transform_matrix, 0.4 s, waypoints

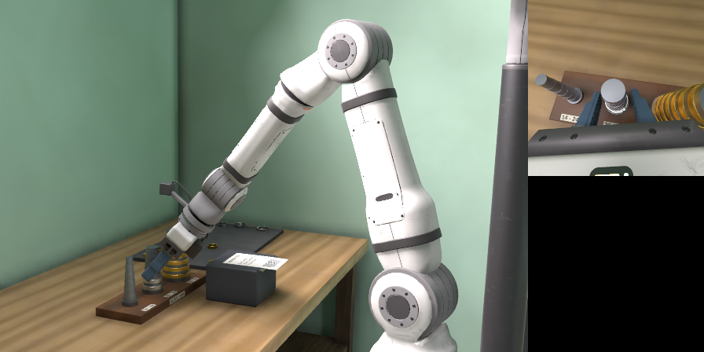R 579 -65 62, 63 14 -77, 22 -97 0, 44. Base. Camera -77 1003 465, 36 -92 -17, -93 -37 2
matrix: 0.746 0.224 0.627 0.579 0.172 -0.975 0.144 -0.065 0.644 0.001 -0.765 0.062; gripper: 0.044
base: 0.000 0.000 0.000

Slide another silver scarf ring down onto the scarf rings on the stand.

matrix: 0.746 0.225 0.627 0.580 0.173 -0.974 0.144 -0.078 0.643 0.001 -0.765 0.134
